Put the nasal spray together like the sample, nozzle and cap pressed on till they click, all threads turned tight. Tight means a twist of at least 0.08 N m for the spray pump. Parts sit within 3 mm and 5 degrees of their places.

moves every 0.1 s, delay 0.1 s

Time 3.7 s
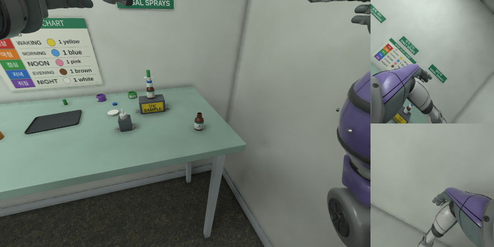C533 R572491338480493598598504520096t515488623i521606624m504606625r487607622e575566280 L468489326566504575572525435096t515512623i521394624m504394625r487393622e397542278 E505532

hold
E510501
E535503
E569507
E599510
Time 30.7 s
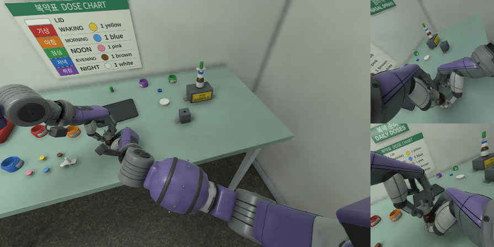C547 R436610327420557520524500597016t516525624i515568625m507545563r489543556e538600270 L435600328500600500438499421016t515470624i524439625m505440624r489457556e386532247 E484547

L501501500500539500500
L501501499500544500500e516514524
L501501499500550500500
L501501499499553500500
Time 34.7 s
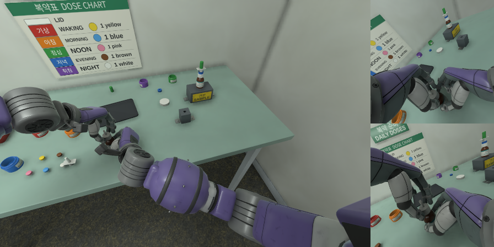C547 R437609327420557520524499597017t516525624i515568625m507545563r489543556e539600270 L435600327500600499497499400028t515475624i524432626m507432626r490460566e388526250 E484547

L500500501501447500500e521505531
L499500501500445500500
L499499500500444500500
L500500499499444501500e534508535
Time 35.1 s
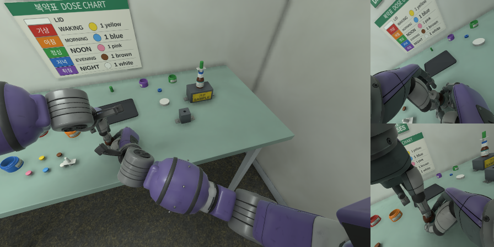C547 R437609327420557520524499597017t516525624i515568625m507545563r489543556e538600270 L435599328501600500567500426028t515475624i524432626m507432626r490460566e398529263 E484547

L500501499499445501500
L501500499499460501500
L501501499499482500500
hold
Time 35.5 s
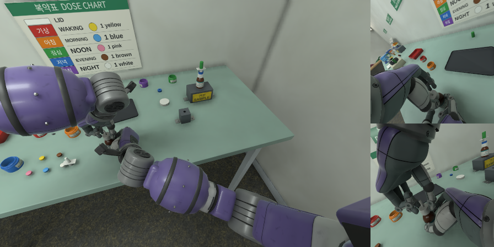C547 R436609327420557520524500597017t516525624i515568625m507545563r489543556e538600270 L435599327500600500598500481028t515475624i524432626m507432626r490460566e408532272 E484547

hold
L500501499t500499500i500502500m500502500
Lt500495500i500506500m500506500
Li500506500
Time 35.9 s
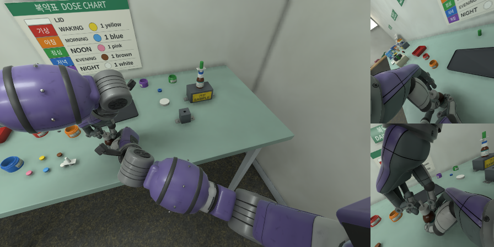C547 R436609327420557520524499597017t516525624i515568625m507545563r489543556e538600270 L435599327500600500598500482027t515475624i524432626m507433626r490460566e408532272 E484547

Lt500495500i500507500m500506500
Lt500501500i500507500m500501499
Lt500495499i499503499m500504499
Lt501484495i498506497m499507496r500500498
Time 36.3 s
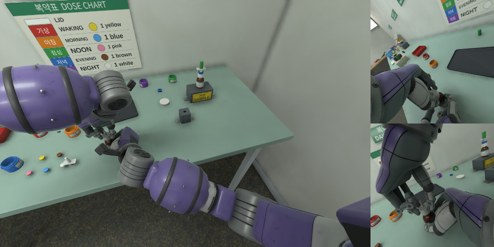C547 R437609327420557520524499597017t516525624i515568625m507545563r489543556e538600270 L435600327500600500598500482020t515473625i524439626m507438626r490460566e408532272 E484547

Lt503475492i498509496m499510496r500500497
L500501500500503500500i498510496m499510495r500500497
L500501501500522500500t502477492i498512496m500511495r500500497e489492491
L500501501500543500500t502477492r500500497
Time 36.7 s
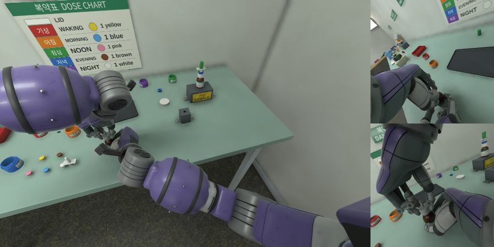C547 R436609327420557520524500597017t516525624i515568625m507545563r489543556e538600270 L435600327500600500597500478016t515470624i524439625m506439625r490460563e406531271 E484547

L500501500500554500500t502475491m500512495r500500497
L500501499500555500500i498513495r500499497e467492466
L500500500500555499500r500499497
L501501500500555499500e474493465
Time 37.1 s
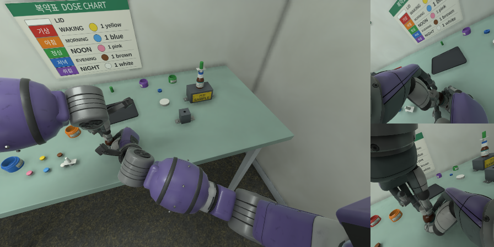C547 R437609327420557520524500597017t516525624i515568625m507545563r489543556e539601270 L435600328499600499555500417016t515470624i524439625m507439625r490459559e393528258 E484547

L500501500500555499500
L501501500500553499500t502474490i498512496r500499499e489487481
L500501500500546499500
L500500500501535499500e501487499
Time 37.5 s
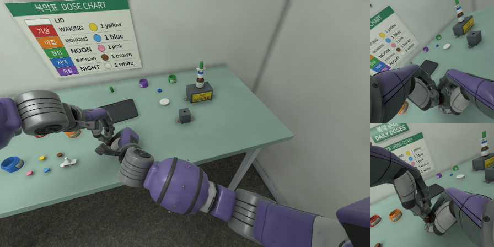C547 R437610327420557520524500597017t516525624i515568625m507545563r489543556e539600270 L435600328499600499489499401016t515470624i524439625m507439625r490458557e388524250 E484547

L500500501501530499500e500496499
L500501501500529500500e499512500
L499502500500531500500
L500501500500533500500
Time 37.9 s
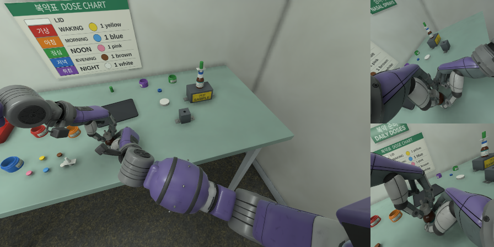C547 R436610327420557520524500597016t516525624i515568625m507545563r489543556e538600270 L435600328499600499441499419016t515470624i524439625m507439625r490458556e387526249 E484547

L501501500500535500500
L501501500500542500500
L501501499500550500500e520519529
Rt500516496 L501501499499555499500
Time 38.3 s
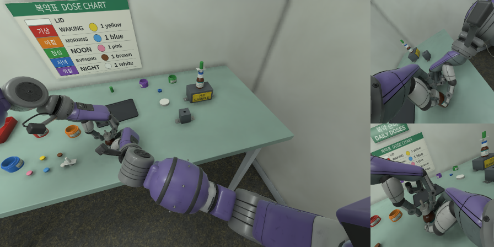C547 R436610327420557520524500597016t516525624i515568625m507545563r489543556e538600270 L435601328499600500407499462016t515470624i524439625m507439625r490458556e392535256 E484547

L501501500499556500500
L501501499500557500500e544506545
L501501499500557500500
L500501499500556501500
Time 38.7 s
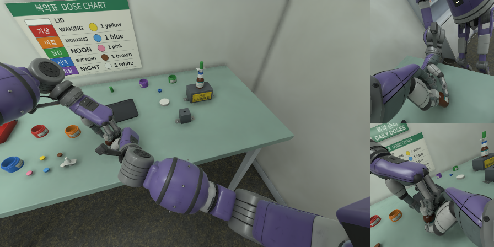C547 R437610327420557520524500597016t516525624i515568625m507545563r489543556e538600270 L435601327501600500405501531016t515470624i524439626m507439625r490458556e403538268 E484547

L500501499499556502500
L500500499499556502500e547497525
L500500499499556502500
L499500500500538502500
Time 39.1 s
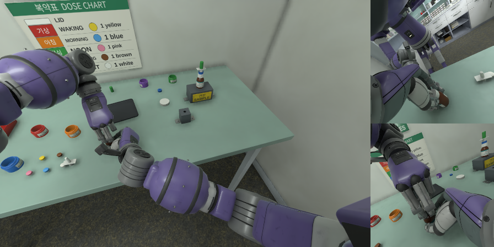C547 R436609327420557520524500597016t515525624i515568625m507545563r489543556e538600270 L435600327501600500465500594016t515470624i524439626m507438625r490458556e426537282 E484547

L499500500500517501500
hold
hold
L500500500500498501500t501479493i498511496m499510496r500499499
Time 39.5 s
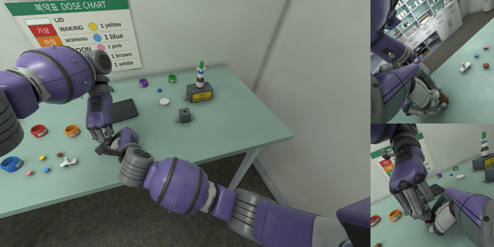C547 R437609327420557520524499597017t515525624i515568625m507545563r489543556e539600270 L435600327501600500489500599016t515470624i524439626m507438625r490458556e428537283 E484547

L500500500500497501500t500491498i499505499m500504499
L500500500500497501500t500501500i500499500m501500500r500501500
L500500500500493500500m500499500r500501501
L500499500500476500500t500501500i500498500m500498500
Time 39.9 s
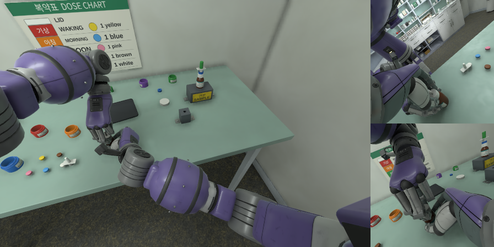C547 R436609327420557520524499597016t515525624i515568625m507545563r489543556e538600270 L435600327500600500485500599019t515472624i525438626m507437626r490458556e427537283 E484547

L500499500500457500500t500501500i500498500e478501490
L500499500500446500500t501504500i500495500m500496500
L500499500500445500500t501504499i499495499m500496499r500501504
L500500500500445499500t500502500r500502506e449499467
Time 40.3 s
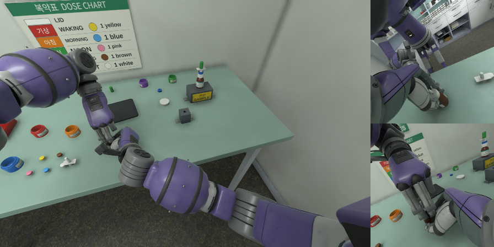C547 R436609327420557520524499597017t515525624i515568625m507545563r489543556e538600270 L435600327499600500431499573025t515474624i525434626m507434626r490458557e414538276 E484547

L500500500500444499500t499500500i499499500r500502506
L500499500500445499500r500501505
Rt502517496i502484496 L500499500501444500500t500499500e458491456
L500500500501445500500r500500502
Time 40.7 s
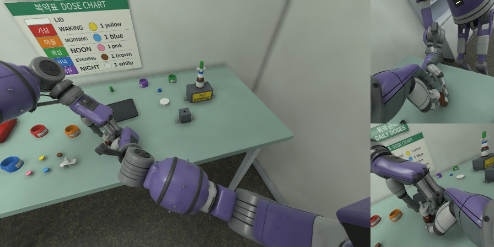C547 R437609327420557520524499597017t515525624i515568625m507545563r489543556e539600270 L435600327499600499400499501028t515475624i523431625m507432625r490460564e395536260 E484547

L500500500501447499500e474482465
L501500500501454499500
L501499500501464499500e492474487
L501500500500468500500
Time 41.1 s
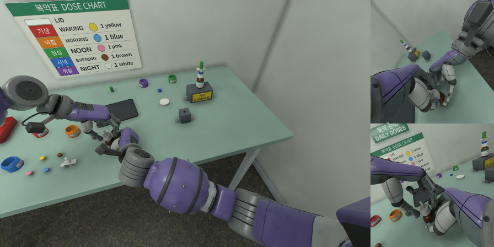C547 R436610327420557520524499597016t515525624i515568625m507545563r489543556e539601270 L435600328499600500423499436028t515475624i523432625m507432625r490460566e388528250 E484547

L500500500500469500500e501475498
L501499500500470500500e501487499
L500500499500471499500
L499500500500471500500
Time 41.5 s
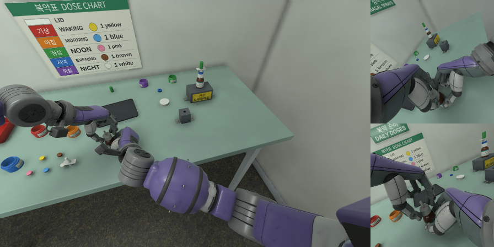C547 R436609327420557520524499597016t515525624i515568625m507545563r489543556e538600270 L435600328500600499457499410028t515475624i523432625m507432625r490460566e388521249 E484547

L499500500500465500500
L500500501501458500500
L500500502501451500500e511509519
L499499501500448500500
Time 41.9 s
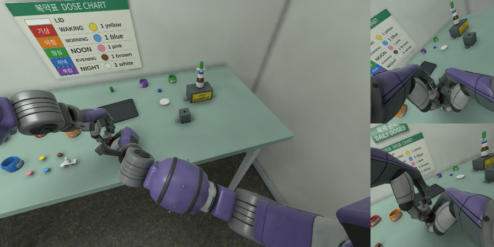C547 R436610327420557520524499597016t515525624i515568625m507545563r489543556e538600270 L435600328500600499510499400028t515475624i523432625m507432625r490460566e390525253 E484547

L500499501500445501500e526505535
L500500500500445501500
L500500500500445501500e533508535
L500501499499444500500
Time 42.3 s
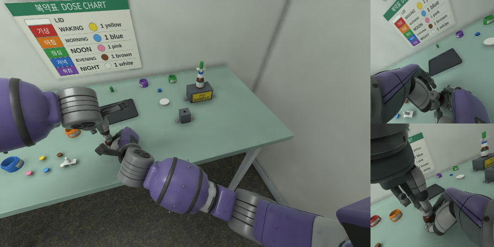C547 R436609327420557520524499597016t515525624i515568625m507545563r489543556e538600270 L435600328501600500577500436028t515475624i523432625m507432625r490460566e401528266 E484547

L501500499499455501500
L501501498499475501500
hold
hold
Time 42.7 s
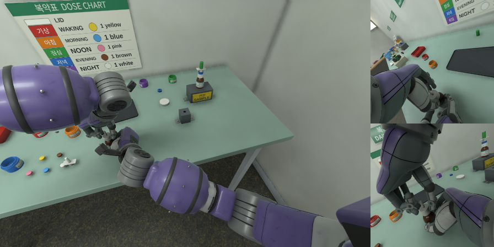C547 R436610327420557520524500597016t515525624i515568625m507545563r489543556e538600270 L435600327500600500598500482028t515475624i523432625m507432625r490460566e408531272 E484547

L500500500
Lt500496500i500505500m500505500e501496501
L500501500
L500501500t500496500i500506500m500505500
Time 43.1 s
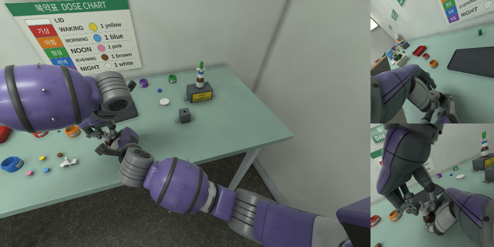C547 R436609327420557520524500597016t515525624i515568625m507545563r489543556e538600270 L435600327500600500598500483023t515473624i523434626m507434625r490460566e408530273 E484547

Lt500501500i500506500m500505500
Li500501500m500505500
Lt501491498i500503499m499503499
Lt502479494i499507497m499505497r500500498
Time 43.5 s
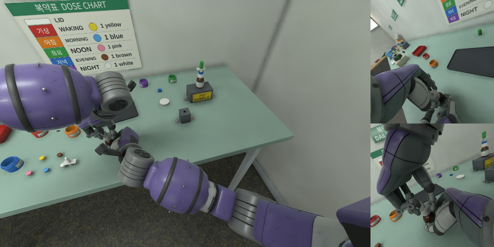C547 R437609327420557520524499597016t515525624i515568625m507545563r489543556e538600270 L435600327500600500598500482020t515474624i524438626m507439626r490460566e408530273 E484547

Lt502478493i499508497m499506496r500500497
Lt501483495r500500497
L500500500500510500500t501483495i498510497m500509496r500500497
L500501501500531500500m500509497r500500497
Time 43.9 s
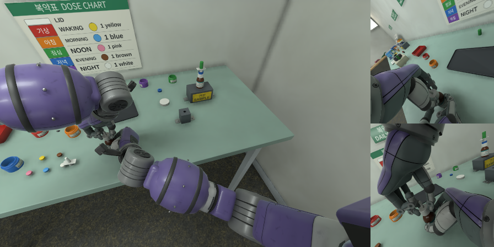C547 R436609327420557520524499597016t515525624i515568625m507545563r489543556e538600270 L435600327500600500598500482017t515470624i524438625m506438625r490460563e409530273 E484547

L499501501500548499500r500500497e470489474
L500501500500555499500t501481495r500499497
L500501500500555500500t502479493i498511496m500509496r500499497e468492465
L501501500500556500500t502476492i498512496m500510496
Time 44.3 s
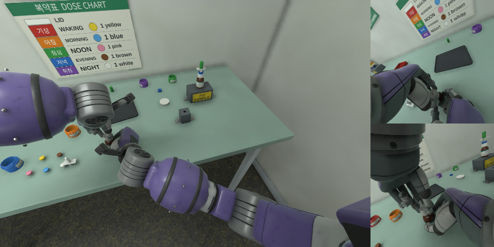C547 R437609327420557520524499597016t515526624i514568625m507545563r489543556e538600270 L435600328500600499565500424016t515470624i524439625m506439625r490459558e395526261 E484547

L501501500500556499500t502475491m500511495r500499498e477493468
L500502499500555499500
L500502499500551499500m499511495r500499499e491484483
L500501500500539499500
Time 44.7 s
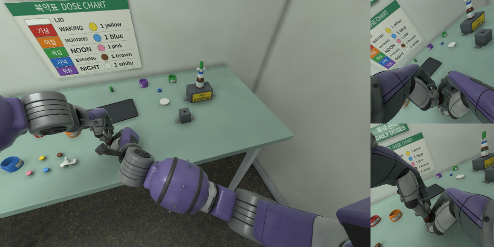C547 R437609327420557520524499597016t515526624i514568625m507545563r489543556e539600270 L435601328499600499491499400016t515470624i524439625m507439625r490458556e388522250 E484547

L500501501500530499500
L500501501500527499500
L500501501500528500500e496517497
L500501501500530500500
